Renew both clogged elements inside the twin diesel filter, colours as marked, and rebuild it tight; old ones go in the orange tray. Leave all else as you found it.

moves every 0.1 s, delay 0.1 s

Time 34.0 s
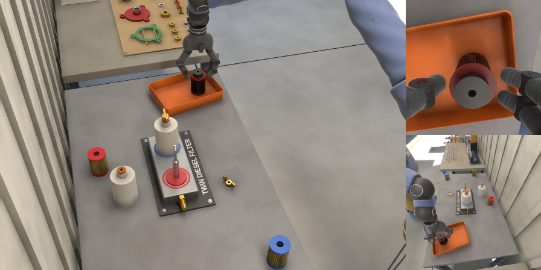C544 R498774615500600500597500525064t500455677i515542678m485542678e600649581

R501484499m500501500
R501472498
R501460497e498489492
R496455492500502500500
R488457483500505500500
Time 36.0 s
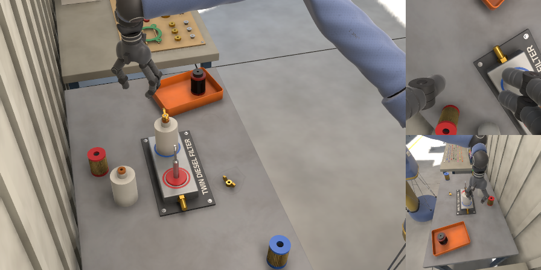C544 R448741552501600501592500461065t500455677i515543678m485543678e562638540

R469506458500512501500
R470509458500512501500
R470510458500512501500
R471513460500512501500
R471516460499512501500
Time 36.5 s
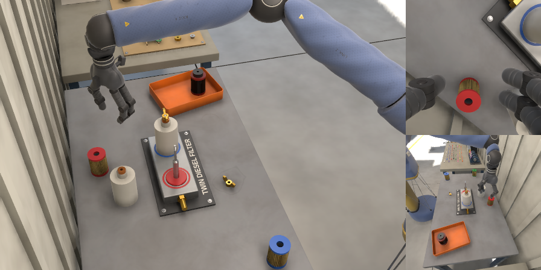C544 R430746529501600501581500441065t500455677i515543678m485543678e545645521

R474521464499510501500
R480526470500508501500
R487526480500506501500e480533483
R495521492
R501513499
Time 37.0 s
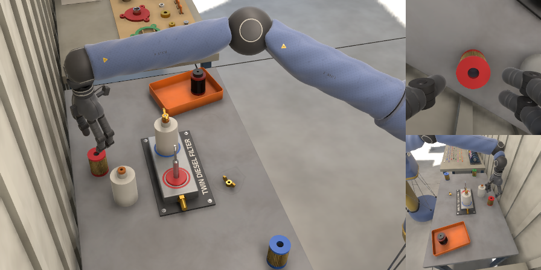C544 R418759513501600501570500429065t500455677i515543678m485543678e532659506

R503503500
R502498500
hold
hold
hold
R502503499500506500500
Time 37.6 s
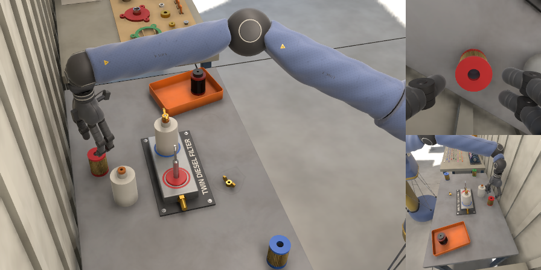C544 R418762513500600500570500429065t500455677i515543678m485543678e532661507

R502509499500512500500
R501517499500512500500
R501521499500509500500
R502518499500505500500
R503512500t500504500i500496500m500496500
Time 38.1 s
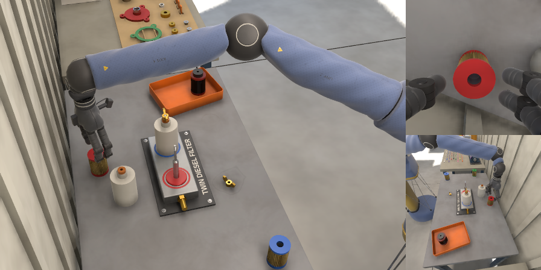C544 R417771513500600500557500418065t500455677i515543678m485543678e530667509

R502505500t500512500i500488500m500488500
R502501499t500512500m500488500
Rt500512500i500488500m500488500
Rt500502499i500501500m500499499
Rt500505498i500498499m500496498
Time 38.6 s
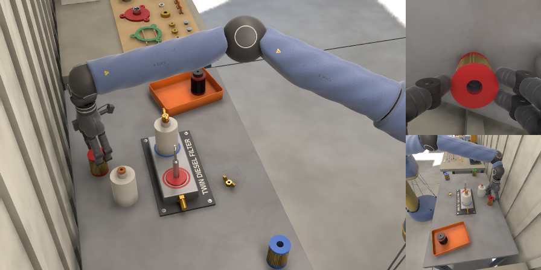C544 R417773513500600500557500418050t500463678i515535679m485536679e530668510

Rt500509497i500495498m500493498
Rt500512497i500492498m500491498
hold
R502493499
R502484499t500510498
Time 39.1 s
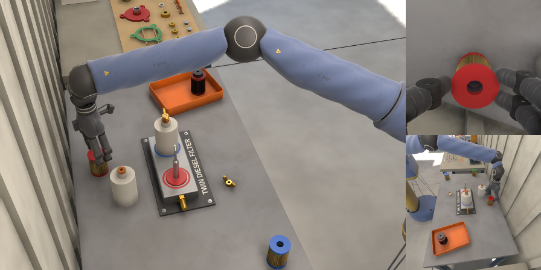C544 R417773513500600500557500418049t500464676i515535678m485536678e530668510

R506472498500498500500
R513461497500494500500
R520455495500490500500
R527455493500487500500e516472510
R531458493500485500500e518473514
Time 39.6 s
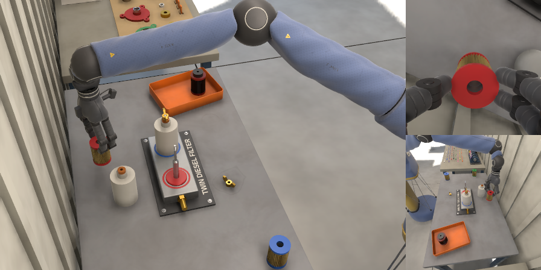C544 R423756511500600500566500425049t500464676i515535678m485536678e536656512

R532462492500484499500
R532465491500483499500
R532467491500483499500
R533469492500483499500
R533471491500483499500
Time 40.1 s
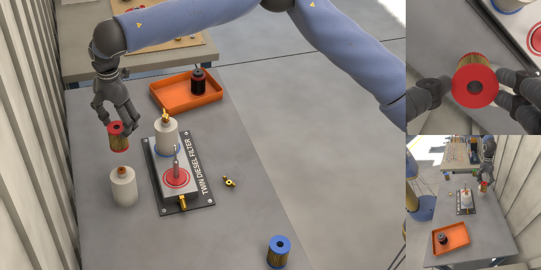C544 R440737507499600500586501449049t500464676i515535678m485536678e550639522

R533473491500483499500
R532475491500483500500
R532477492500483499500
R533478492500483499500
R532479491500483499500e517489510
